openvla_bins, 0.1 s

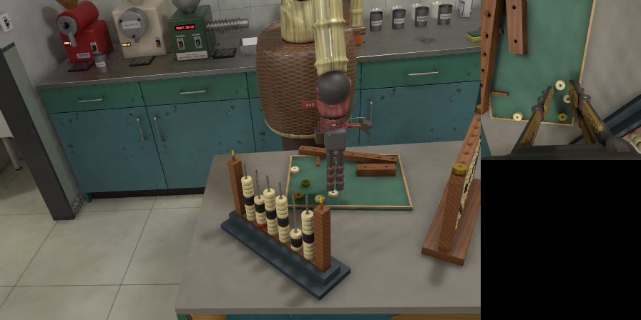R 258 53 1175, 12 83 55, -2 56 -83, 35. Base. Camera 781, -12 -83 -54

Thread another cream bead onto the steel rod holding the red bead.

128 133 131 128 128 128 67 128 128 128
